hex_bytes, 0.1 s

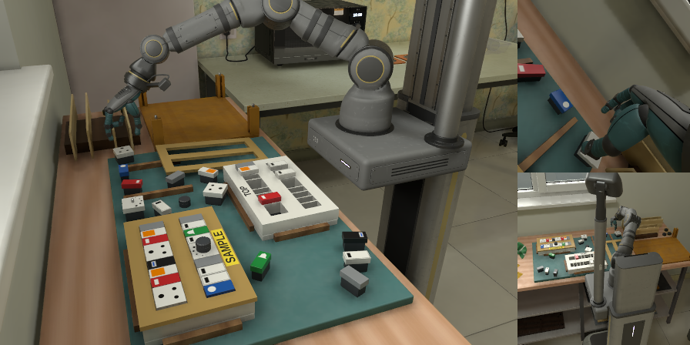R -332 410 997, 1 100 0, -87 0 -50, 34, tips 13 7 104, 13 71 106, 5 36 62. Base. Camera 1321, 0 46 89, 100 0 0

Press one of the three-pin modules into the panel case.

80080080080080080092080080080080080080080080080081476C7FF
